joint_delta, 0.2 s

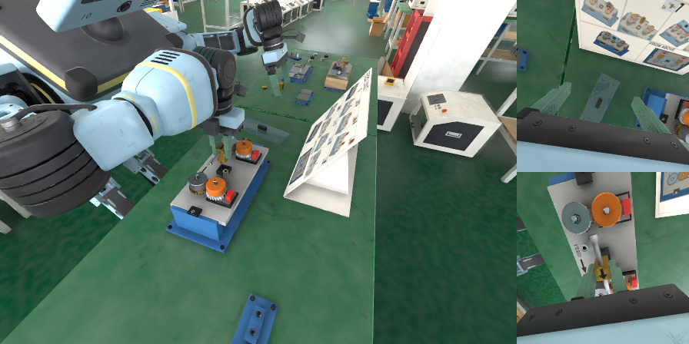R joints 134 22 -89 108 -77 92 -4, 434 -44 158, 0 -1 -100, 100 1 0, 23. L joints 108 63 -51 121 -97 105 53, 481 320 196, 31 0 -95, 1 -100 0, 110. Torso joints 348. Base. Camera 683 -446 533, -25 68 -69, 93 36 2

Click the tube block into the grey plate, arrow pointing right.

R489502482510483481504486 L502500501500501501500500 T499 B500500500
